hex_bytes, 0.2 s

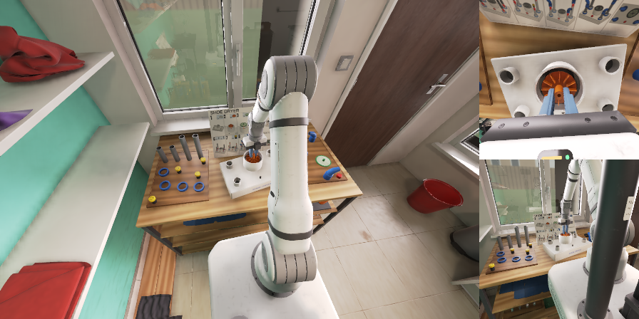R 75 639 596, -1 100 0, 94 1 34, 17. Base. Head -12 49. Camera 790, 0 75 66, 100 0 0

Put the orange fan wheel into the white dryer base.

805802833800800800EE7800800800800800
